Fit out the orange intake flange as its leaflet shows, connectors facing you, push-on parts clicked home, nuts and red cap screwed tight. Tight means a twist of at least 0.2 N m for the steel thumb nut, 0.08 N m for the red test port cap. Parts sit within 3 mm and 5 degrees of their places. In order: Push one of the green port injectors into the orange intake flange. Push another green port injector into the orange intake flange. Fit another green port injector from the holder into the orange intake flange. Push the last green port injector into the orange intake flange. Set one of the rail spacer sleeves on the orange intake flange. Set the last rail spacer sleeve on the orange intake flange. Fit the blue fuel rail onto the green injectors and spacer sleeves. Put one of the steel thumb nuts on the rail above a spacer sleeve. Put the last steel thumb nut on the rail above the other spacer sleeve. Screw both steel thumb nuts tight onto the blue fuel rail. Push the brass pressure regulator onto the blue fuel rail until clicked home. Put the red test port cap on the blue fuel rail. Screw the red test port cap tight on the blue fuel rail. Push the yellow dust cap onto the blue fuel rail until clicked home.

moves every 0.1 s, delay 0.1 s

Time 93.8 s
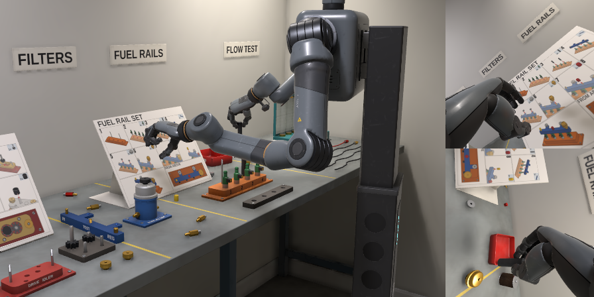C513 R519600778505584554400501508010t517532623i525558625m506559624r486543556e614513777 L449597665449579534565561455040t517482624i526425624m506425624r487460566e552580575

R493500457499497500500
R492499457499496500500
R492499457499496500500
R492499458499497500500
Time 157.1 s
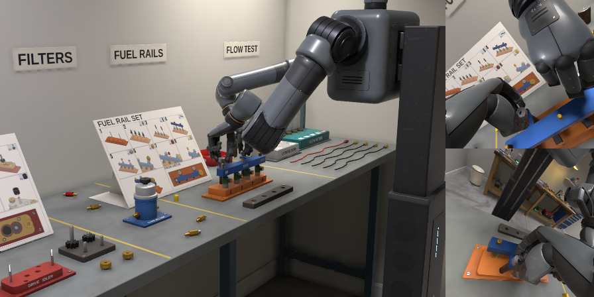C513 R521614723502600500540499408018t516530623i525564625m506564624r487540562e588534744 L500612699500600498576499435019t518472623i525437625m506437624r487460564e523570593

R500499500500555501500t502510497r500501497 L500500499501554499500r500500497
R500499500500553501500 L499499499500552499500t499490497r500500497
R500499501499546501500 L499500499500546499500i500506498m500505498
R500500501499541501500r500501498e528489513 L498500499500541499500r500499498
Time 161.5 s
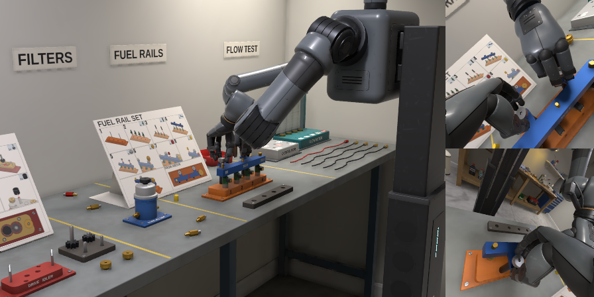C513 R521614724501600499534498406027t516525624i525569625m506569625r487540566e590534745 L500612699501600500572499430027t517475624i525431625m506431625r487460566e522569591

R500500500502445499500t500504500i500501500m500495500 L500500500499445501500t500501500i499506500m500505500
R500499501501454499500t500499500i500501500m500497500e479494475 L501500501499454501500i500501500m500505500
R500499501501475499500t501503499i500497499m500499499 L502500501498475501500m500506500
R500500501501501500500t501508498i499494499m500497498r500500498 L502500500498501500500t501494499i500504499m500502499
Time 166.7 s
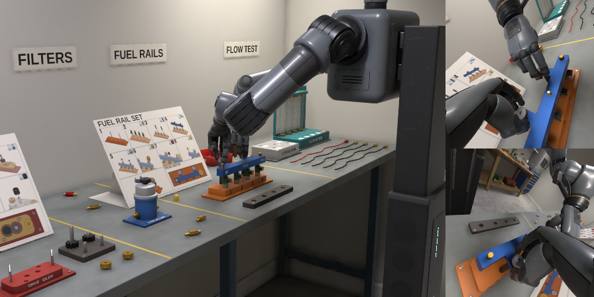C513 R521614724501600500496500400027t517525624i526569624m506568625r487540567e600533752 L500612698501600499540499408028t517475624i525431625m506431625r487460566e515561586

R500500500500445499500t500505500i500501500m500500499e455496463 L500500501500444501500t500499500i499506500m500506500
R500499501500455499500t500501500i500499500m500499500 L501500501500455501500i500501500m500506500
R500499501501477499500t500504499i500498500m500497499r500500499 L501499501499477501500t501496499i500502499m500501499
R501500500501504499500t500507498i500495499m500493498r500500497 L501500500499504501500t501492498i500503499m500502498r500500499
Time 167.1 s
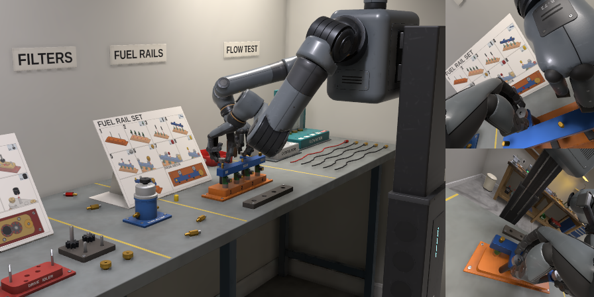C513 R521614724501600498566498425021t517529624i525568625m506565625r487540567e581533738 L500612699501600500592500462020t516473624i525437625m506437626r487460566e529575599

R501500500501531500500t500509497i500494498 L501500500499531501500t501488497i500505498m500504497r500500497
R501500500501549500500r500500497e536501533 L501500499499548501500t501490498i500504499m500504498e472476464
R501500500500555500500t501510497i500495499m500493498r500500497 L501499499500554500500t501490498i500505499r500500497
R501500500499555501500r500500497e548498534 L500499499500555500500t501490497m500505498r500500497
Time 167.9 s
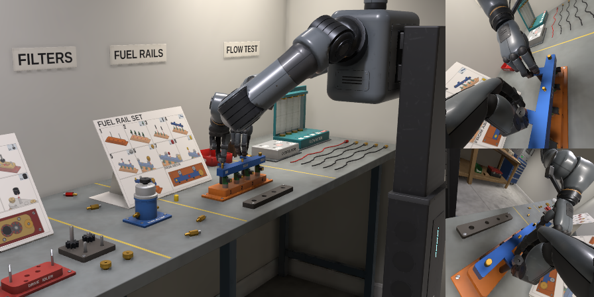C513 R521614723503600500459501409018t517530623i525565624m506563625r487540560e608532756 L500613698499600499502499400018t516471623i525436625m506437625r487460561e508553586

R501500500499538501500e521494508 L499499499500537499500r500499498
R500500499499537501500e526512503 L499499499500537500500
R500500499499537501500r500501499 L499499500500537500500
R500500498500539501500 L499499500500540499500r500499499
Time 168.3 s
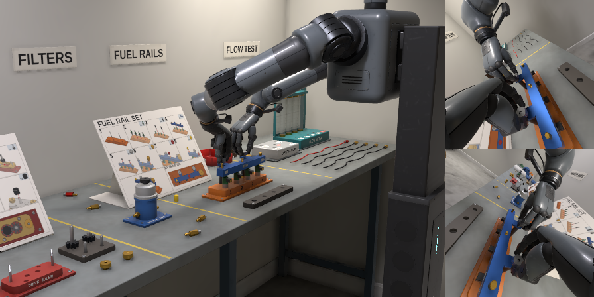C513 R521614723503600500416502446018t517530624i525565625m506563625r487541558e619531759 L500613698499600499448499414018t516471623i525436625m506437625r487459558e501543594

R499500498500544501500 L499499500500545499500
R499500498500549501500 L499499501500549500500
R499500499500553501500 L500499501500553500500
R498500499500555501500e489541469 L500499501499555500500
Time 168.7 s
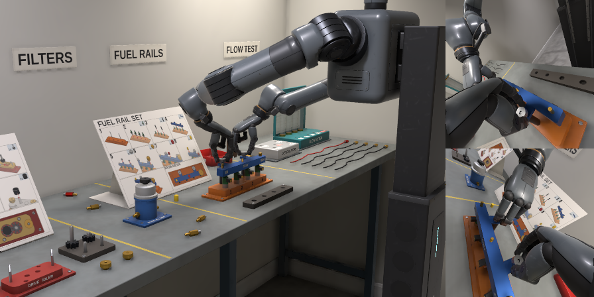C513 R521614723503600500400503508018t517530624i525565624m506563625r487542557e627548753 L499613698500600500407500463018t517471623i525436625m506437625r487458557e500542611

R498500499500556501500 L500499501499556500500
R498499500500556501500 L500499501500556500500
R498499500501555500500e465525460 L500499501500556501500
R498499499501550500500t501508498i500498500m500497499r500501499 L500499501499551501500t500493498i500505499m500504498
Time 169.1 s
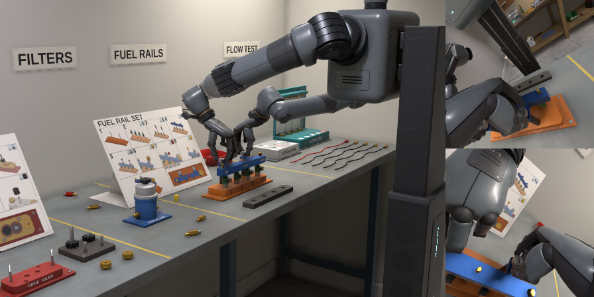C513 R521614723502600498438502579018t516529624i525564624m506562625r487542557e619564739 L499612698500600500410500543018t517471624i525436625m506437625r487458557e505539633

R498498499501531500500t500503500i500499500m500499500r500500499 L500498501499530500500t500498500i500501500m500501500
Rt501500500i500501500m500501500r500499500 L500497501499511500500t500501500i500499500m500499500
R499498500t501499500i500502500m500501500r500499501 Lt500501500i500499500m500499500
Rt501498500i500503500m500502500r500500501 Lt500502500i500498500m500498500
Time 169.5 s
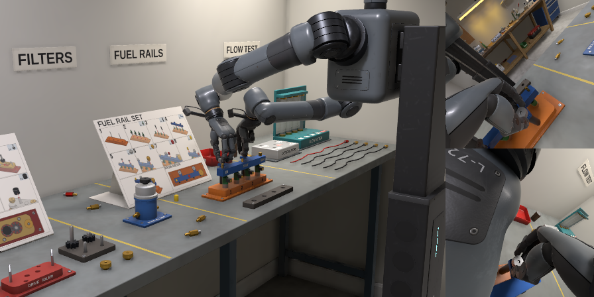C513 R521614723502600499481501598020t515528624i525564625m506564626r487542556e610569728 L499612698500600500440500580020t517472624i525435625m506436625r487458557e508538640

Rt501498500i500503500 Lt500503500i500498500m500498500
Rt500496500i500504500m500506499r500500502 Lt500504500i500496500m500494500r500501502
Rt500497499i500502500m500505499r500499505 Lt500503500m500496499r500501505
R500500500500490500500t500499499m500503499r500499505 L500500500500489500500r500501505
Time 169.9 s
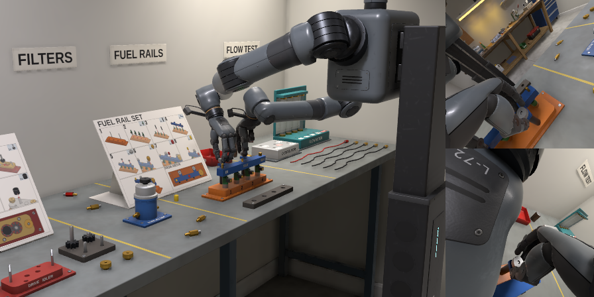C513 R520613723502600499481501598026t516525624i525568625m506566625r487542558e610569729 L499612698500600499440500580026t517475624i525432625m506433625r487458557e509537641

R500501500500468500500r500499506e521489527 L501501500500468500500r500501506e493501486
R501501499500452500500r500499505 L501502499500452500500i500500499r500501505
R502501499500446500500e534474540 L501501499500446500500
R501500499499444500500 L500500499501445500500
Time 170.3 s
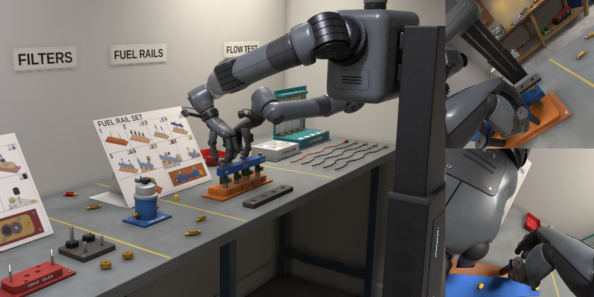C513 R520614723502600500444501583029t516524623i526569625m506570624r487540565e617565738 L499612698499600499413500549030t516476624i526430625m506430624r487460565e506538635

R501499499499444500500 L500499499501445500500r500500501
R501499499499445500500e512459531 L500499498501445499500e492507444
R501499500499446500500 L500500499501446499500
R501499501499450500500 L501500499501449499500
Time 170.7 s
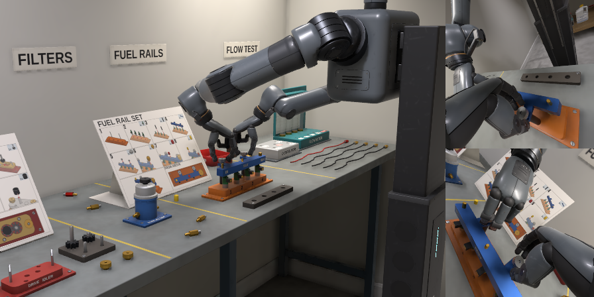C513 R521614723503600500401503514029t516524623i526569625m506570624r487540566e627550752 L499612698499600499405499469030t516476624i526430624m506430624r487460567e501542613

R500499502499457501500 L501500500501457500500
R500499502499463500500 L501500500501463500500
R500499502500465500500 L501500500501464500500e508508472
R499499502500464500500 L501500500501464500500e513515475
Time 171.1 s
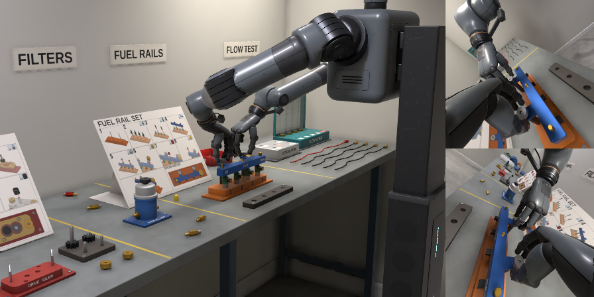C513 R522615723502600500414502449029t516524623i526569625m506570624r487540566e619531759 L499613698499600499445499416030t516476624i526430624m506430624r487460567e501544595

R499499500499463499500e480511491 L501500500501464500500
R500498498499461499500 L501500500500462500500
R501499499499455499500 L502500501500456500500e528536491
R499499500500450499500t500502500i500497500m500497500 L501500501500450501500t500496500i500502500m500503500
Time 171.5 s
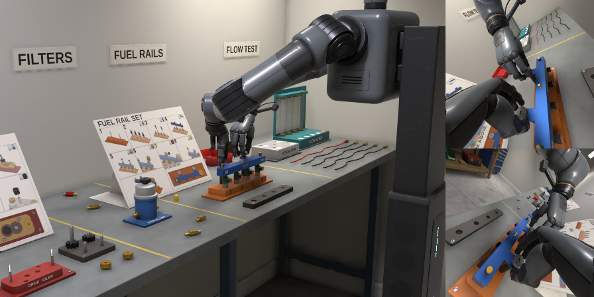C513 R522615723502600500454501411029t516524623i526569625m506570624r487540566e610532757 L500613698500600499498499400030t516476624i526430624m506430624r487460567e507551586

R498499499500447499500t500504500i500495500m500495500 L500500500500446501500t500494500i500504500m500505500
R498499499500445499500 L500500500500445501500
R499499500500445499500t500503500i500500499m500495500 L500500501500445501500t500495500i500504500m500505500
R500499501501450499500t500503501i500501500m500495500e462495466 L500500501500450501500t500501500i500504500m500505500e527523539
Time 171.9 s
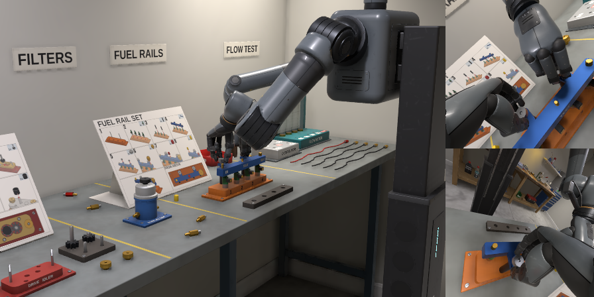C513 R521614723501600499531499405022t516527623i525566625m506566624r487540566e591535746 L500613698501600499569499428022t516472624i525433624m506434624r487460567e523569590

R500499501501470499500t500498500i500499500m500501500 L501500501499470501500m500505500
R500500501501495499500t501502499i500497500m500499499 L501500501499495501500i500499500m500505500
R501501501500524500500t501506498i500495499m500497498r500500498 L501500501499524501500t501493499i500500499m500501499
R501500500500545501500t501508498i500494499m500495498r500500497e532502531 L502500500499545501500t501489498i500502500m500502499r500500498
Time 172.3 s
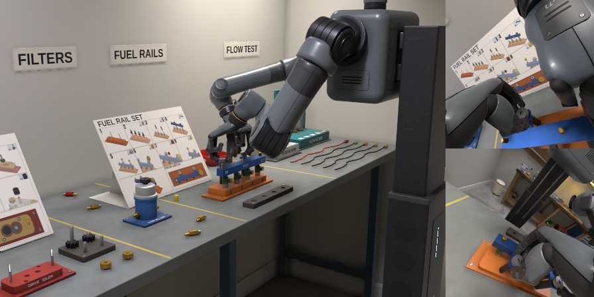C513 R521614724502600499569498427022t517528623i525567625m506565625r487540566e581534737 L499612699500600500594500465021t516474624i525436624m506438625r487460567e530575599

R501499500500554500500t501508498 L502500500500553500500t501488497i500503499m500502498r500500497
R501499500500556500500r500500497 L501500500500555500500i500504499m500504498
R500500500500555500500t501509498i500495498m500495498r500500497e549497530 L500500500500555500500i500505499m500505498r500500497
R501500500499552501500 L500499500500552499500t500489498i500506499m500506498r500500497
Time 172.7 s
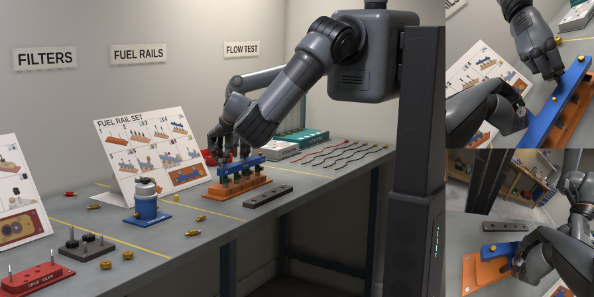C513 R521614723502600500502500400019t517529623i525565625m506564624r487540563e598535750 L500613698499600499545499411018t517471624i525435624m506437625r487460564e518564587

R501499501499547501500i500495499m500495499r500500497 L500499500500546499500r500500497
R501500501499542501500 L500500500500540499500r500500497
R501500500500540501500 L500500500500538499500t500489497r500500497
R501500499500539501500t501507498r500501498e527507504 L500500500500538499500
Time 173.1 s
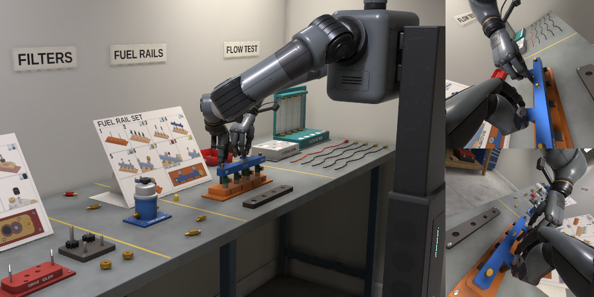C513 R521615723503600500437502423018t517530623i525566625m506564625r487540560e614532758 L500613698499600499476499403018t516471624i525435625m506438625r487460561e504547589

R500500499499538501500 L500500500500538499500r500499498
R500500499499540501500 L501500500499540500500
R500500498500545501500t501508498r500501499 L501500500499545500500
R499499498500551501500 L500500500500550500500t500490497r500499499
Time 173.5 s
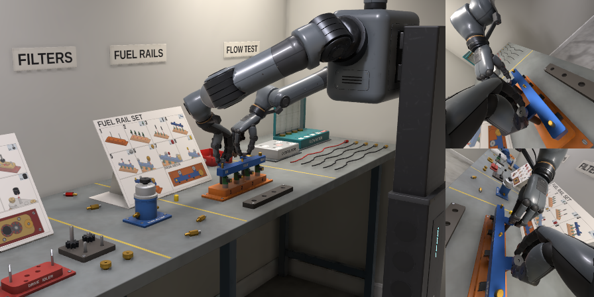C513 R521615723503600500404503471018t517529623i525565625m506563625r487541558e624539757 L499613698499600500427499432018t516471624i525435625m506437625r487459558e500543601

R499499499500554502500 L500499500500554500500
R499499499500555502500r500501499 L500499500500555500500
R498499500500556501500 L500500501499555500500
R498499500501556501500e469530462 L500500501499555501500e513488549
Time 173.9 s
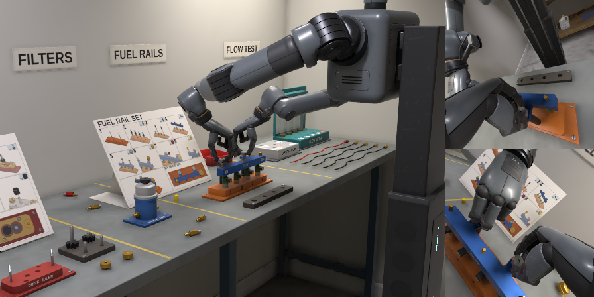C513 R521614723502600499412502547018t517529623i525564625m506563625r487542557e626559746 L499613698500600500400500504018t516471624i525436625m506438625r487458557e502541623

R498499500501556500500 L500499501500555501500
R499499499501550500500t501507498i500498499m500498499 L500499501500550501500t500492498i500503499m500503498r500499500
R499498499501530500500t501503500i500499500m500499500 L499499500500530501500t500498500i500501500m500501500r500499500
R499497499t501500500i500501500m500501500 L499498500t500501500i500499500m500499500r500501500
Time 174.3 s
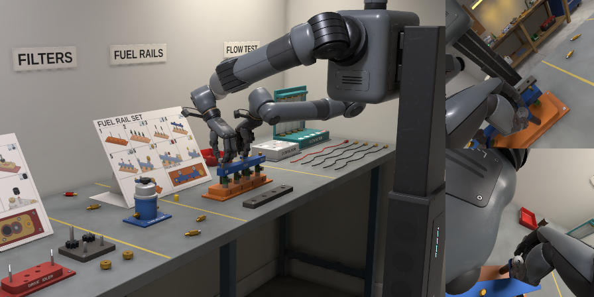C513 R521614723502600499472502596019t516528623i525563624m506562624r486543556e612570729 L499612698501600500433501574018t516471624i525435625m506438625r487458557e508538640

R499497500500502501500t501499500i500501500m500501500 Lt500502500i500499500m500499500r500501500
Rt501498500i500502500m500502500 Lt500502500i500499500m500498500
Rt500498500i500503500m500503500 Lt500503500i500498500m500498500
Rt500497500i500504500 L500500500t500504500i500496500m500494500r500500502
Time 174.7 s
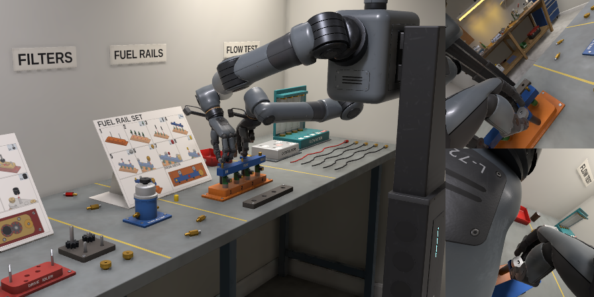C513 R520613723501600499482501598023t517525623i525565625m506565625r486543556e610571727 L499612698500600500440500580023t516474624i525433625m506435625r487458557e508537640

Rt500498500m500503500r500500501 Lt501503500m500494499r500501505
R500500499500492500500t501500500i500502500m500503500r500499505e504495509 L500500500500492500500t501501500i500499500m500496499r500502506
R500501499500470500500t500501500r500497506 L500501499500471500500m500499500r500501506
R501501501500453500500i500501500r500498507 L501502499500453500500m500501500r500500505e489505475
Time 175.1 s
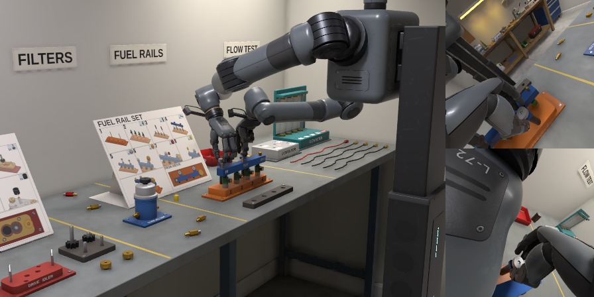C513 R520613723501600499477501597028t517524623i526569625m506568625r487542558e611570728 L499612698500600500436500577031t516477624i526430625m506430624r487460561e508537640

R502501500500446499500r500499505 L501501499500446500500
R502500499500445500500r500500504e530470539 L501500500500445500500
R501499499500444500500 L500500499501445499500r500500501
R501499499499445500500 L500500499501445499500
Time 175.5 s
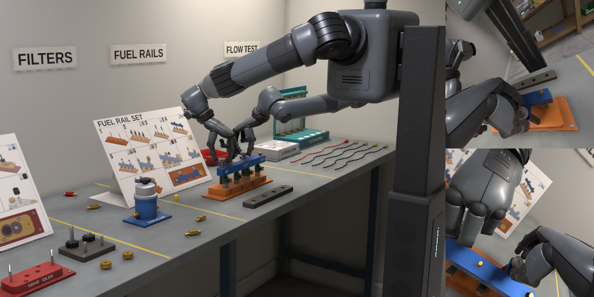C513 R521614723502600500416502555028t517524623i526570625m506569625r487540565e624560744 L499612698499600499401499512029t516476624i526431625m506430625r487460566e503540626

R501499500499446500500 L500500499501446499500e496505444
R501500501499449500500 L501499499501449500500
R500499502499456500500 L501499499501455500500
R500499502499462500500 L502500500501461500500
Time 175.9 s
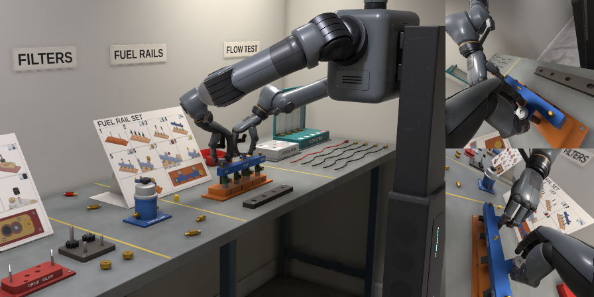C513 R521615723503600500403503477028t516524623i526570625m506569625r487540566e625542756 L499613698499600499423498437029t516476624i526431625m506430625r487460567e500543603

R500499503500463500500 L502501500501464500500e509510472
R500499502500463500500 L501500500501463500500e514518475
R500499500499462500500 L501500500501462500500
R500499499499460499500 L502500501501460500500
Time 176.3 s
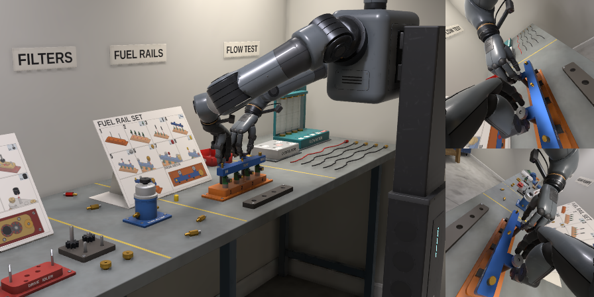C513 R522615724502600501431502428028t516524623i526570625m506569625r487540566e615530759 L499613698500600499470498405029t516476624i526431625m506430625r487460567e503547590

R499499499499454499500 L502500502501455500500
R499499499499449499500 L501500501500450501500
R499499499500446499500 L500500501500447501500
R499499500500445499500t500504500i500496500m500495500e452499466 L500499501500445501500t500495500i500505500m500504500
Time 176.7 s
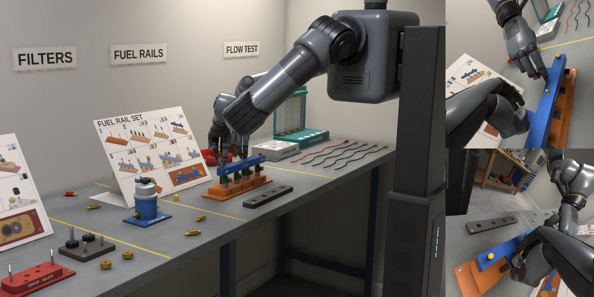C513 R521614723501600499491499400028t516524623i526570625m506569625r487540566e601534752 L500613698500600499536499407029t516476624i526431625m506430625r487460567e514561586

R499500500500445499500t500505500i500495500m500494500 L500500501500445501500t500494500i499506500m500505500
R500500500501445499500i500495500m500494500 L501500501500445501500i499506500m500505500
R500500500501445499500t500504500i500500499m500499500e467494465 L501500501499445501500t501500500i499506500m500505500
R499499501501452499500t500499500i500499499m500498499 L501499501499452501500i500501499m500505500
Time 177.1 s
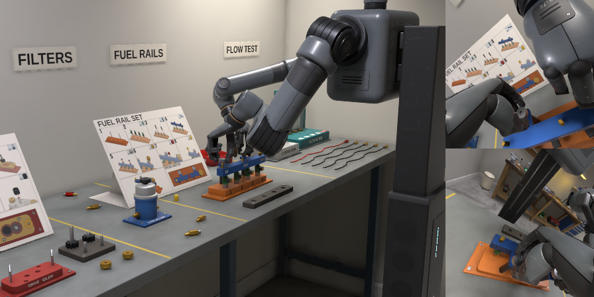C513 R521614723501600499567498426021t517528623i525567625m506565625r487540566e582534738 L500613698501600500593499463022t516473624i525435625m506435625r487460567e530575599

R499499501501472499500t501503499i500497499m500497498 L502499502499472501500m500505500
R500500500501498500500t501507498i500494499m500494497r500500497 L502500501499498501500t500494499i500504499m500501499
R501499500501527501500t501509498 L501500500499526500500t500490498i499506499m500503498r500500498
R501499500500547500500i500494499m500494498r500500497e520502525 L501500499499546500500t500489498i499507499m500504498r500500497e476489456
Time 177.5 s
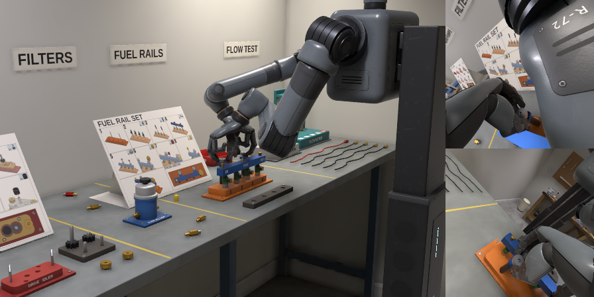C513 R521614724502600499592498460019t517530623i525566624m506565625r487540566e576533731 L500612699499600500600501504021t517474624i525437625m506437625r487460567e536578611

R500500501499555500500r500500497 L501500499500554500500m500504498
R500499500499556500500i500496499r500500497 L501500499500556500500t500490497m500504498r500500497
R501499500500556500500r500500497e545501537 L501500499500556500500t500489497i499507498m500505498r500500497e468469463
R501499500500556501500r500500497 L500500499500555500500
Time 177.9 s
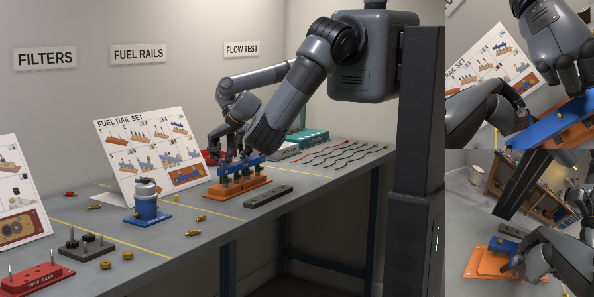C513 R521614724502600500540499408018t516530623i525565624m506564625r487540562e588535744 L500613699499600499575500434018t517472624i525437625m506437624r487460563e525571593

R500499500499555501500 L500499499500554499500r500500497
R500499500498553501500e544493524 L500499499500552499500
R500499500499547501500r500501498 L499500499501546499500t499490497i499508498r500499497
R500499500499542501500 L499499499501540499500
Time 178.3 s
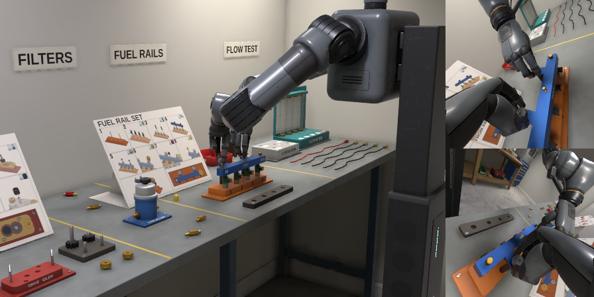C513 R521615723502600500462501408018t516530623i525565624m506564625r487540559e608533756 L500613698499600498505498400018t518471624i525437625m506437624r487460560e509554586

R500500500499540501500 L499499499500538500500
R500500500499538501500t501506498r500501499e526511503 L499500499499538500500t497490497r500499498
R500499499499536501500r500502499 L500499500500538499500
R500499499500538501500t502508498 L501499499500540499500
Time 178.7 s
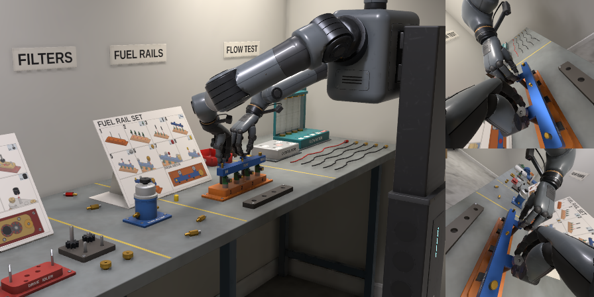C513 R522615723503600500416502446018t516530623i525565624m506564625r487541557e619532759 L499613698499600499449499414018t518471623i525435626m506438624r487458558e501544594

R499499499500545501500t503509498 L502499499499545500500t499491498i499512496m500502499r500499500
R499499499500551501500 L501499499499550500500
R499499499500554501500t505510498m500496499 L501500499499554500500
R499499498501555501500 L500499499500555500500
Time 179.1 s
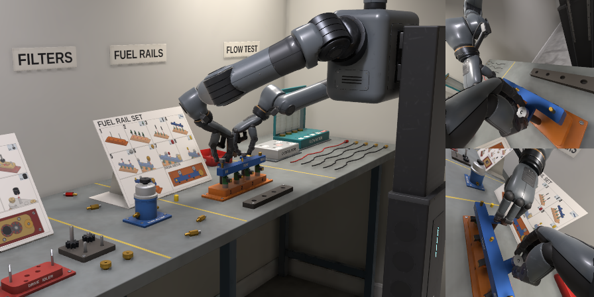C513 R521615723503600499400503509018t514529623i525565624m506562624r486543556e628549753 L499613698499600500407499464018t516471623i525436625m506439624r486457557e500543611

R498499499501555500500e478535466 L499499500500555500500i499509498m500503499
R497499498501555500500 L499500500499555500500
R498500499501555500500 L499500501500555501500
R498500499501550500500t503507498i500498499m500498499e464517461 L499500501500550501500t499492498i500506498m500502499
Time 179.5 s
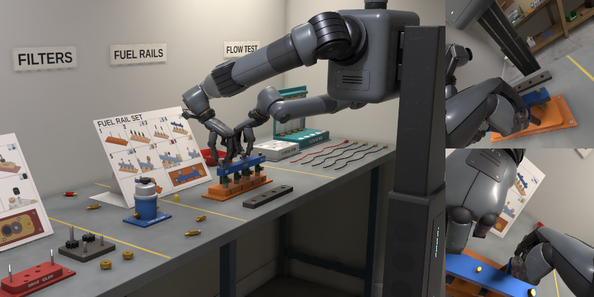C513 R521614723501600499439502579019t515528623i525564624m506562625r486543556e620565738 L499612698501600500410500544018t517472624i525437625m506439624r486457557e505539633

R498499499501530499500t501502500i500499500m500499500 L498499500499530501500t500498500i500502499m500499500
R498498499t500499500i500501500m500501500 L499498501t500501500i500500499m500499500
R499498500500502499500t500499500i500502500 Lt500502500i500499500m500499500
Rt500499500i500503500m500501499 Lt500502500i500499500m500498500
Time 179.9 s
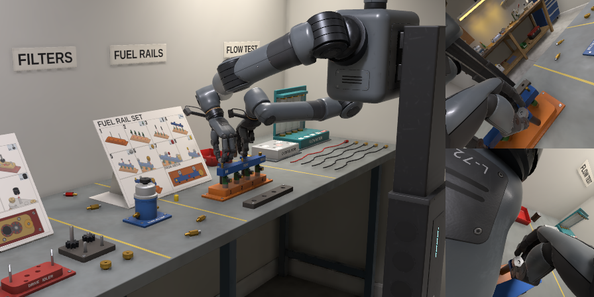C513 R520614723501600499481501598021t515527624i525564624m506564625r486543556e610569728 L499612698500600499440501580020t517473624i525435625m506437624r486457557e509538641

Rt500498499i500503500m500502499 Lt500503500i500498500m500498500
R500500499t500497500m500503500 Lt500504500i501494500m500494500r500501502
Lt500502500i500495499m500494500r500501505
Rt501499500i500501500m500503500r500498504 L500500500i500498499r500501505
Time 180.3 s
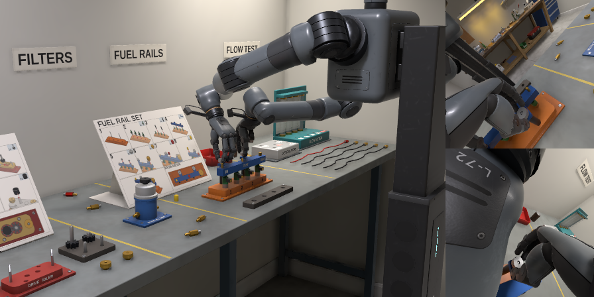C513 R520613723502600499482501598026t515525623i525567624m506566624r486543556e610569728 L499612698500600499440500580026t517476624i525432625m506434624r486457557e509538641

R500500500500496500500i500502501r500499505 L500500500500497500500m500499500r500501505
R500501500500477500500t501501500m500502500r500499505 L501502500500478500500t500499500r500501505e496501492
R499503499500456500500r500499506 L502503500501456500500r500501504
R500502499500447500500t501500500r500499505e534478540 L501502500501447500500r500501503
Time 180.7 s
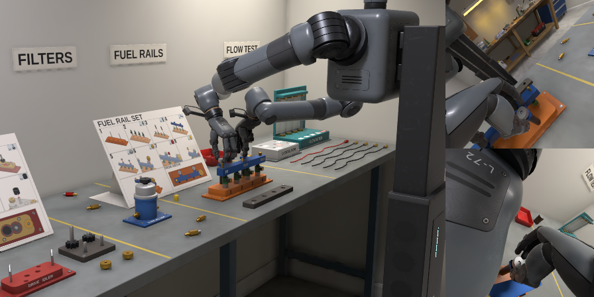C513 R520614723502600499468501595029t516524623i526569625m506569624r487542561e612568731 L499612698499600499429500571030t517477624i526430624m506430624r487459564e508538639

R502500499500445500500r500499504 L500500500500445499500
R502499499500444500500 L499500499500444499500e487508450
R502499499499445500500 L499500499501445499500
R502499499499446500500r500500501e505455530 L500499499501446500500
